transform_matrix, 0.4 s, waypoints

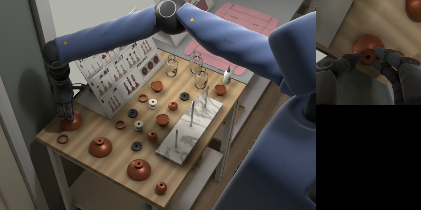R 923 159 69, -1 -1 -100, -74 68 0, 22, tips 0 -26 176, 15 21 179, -15 18 178. Base. Camera -179 660 1399, 50 -45 -74, -66 -75 1
matrix: -0.676 -0.737 -0.006 0.923 -0.737 0.676 -0.007 0.159 0.009 0.000 -1.000 0.069; gripper: 0.022; thumb: 0.000 -0.026 0.176; index: 0.015 0.021 0.179; middle: -0.015 0.018 0.178
base: 0.000 0.000 0.000

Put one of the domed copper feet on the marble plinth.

matrix: -0.676 -0.737 -0.007 0.848 -0.737 0.676 -0.007 0.126 0.010 0.001 -1.000 0.110; gripper: 0.007; thumb: 0.000 -0.014 0.172; index: 0.015 0.011 0.176; middle: -0.015 0.009 0.175
